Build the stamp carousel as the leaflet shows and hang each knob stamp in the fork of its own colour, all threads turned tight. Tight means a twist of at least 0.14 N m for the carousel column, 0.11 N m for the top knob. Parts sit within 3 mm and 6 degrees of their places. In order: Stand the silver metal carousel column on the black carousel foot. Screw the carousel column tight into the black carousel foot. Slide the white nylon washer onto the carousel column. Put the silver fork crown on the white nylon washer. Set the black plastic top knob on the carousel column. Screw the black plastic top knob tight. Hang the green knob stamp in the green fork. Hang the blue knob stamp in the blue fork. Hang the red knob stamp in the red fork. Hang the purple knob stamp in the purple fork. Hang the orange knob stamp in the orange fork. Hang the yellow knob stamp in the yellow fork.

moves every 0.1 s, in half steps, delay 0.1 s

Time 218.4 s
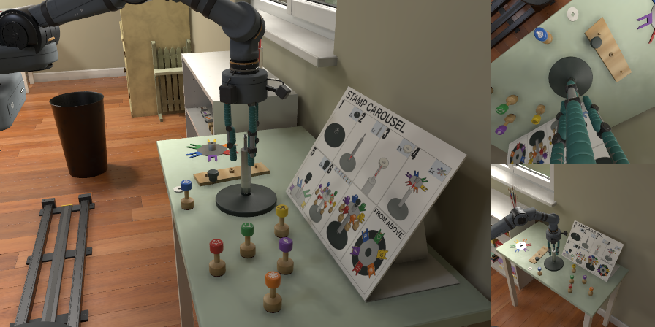C526 R499615504500600500459500591042e443519512

R486410498496494495510
R465428493488484491500
R438456491480472483500
R413482487472460476500
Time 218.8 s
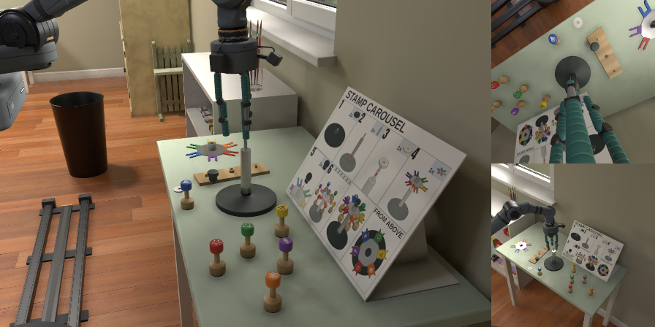C526 R494600503506600495452508587050e436508514

R401508494472450476500
R402534505477444485500
R417562522487444499500
R437582536496446515500
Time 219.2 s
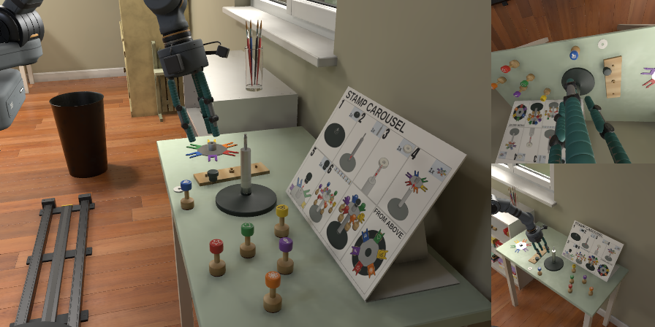C526 R474604503526595484427530561052e412495524

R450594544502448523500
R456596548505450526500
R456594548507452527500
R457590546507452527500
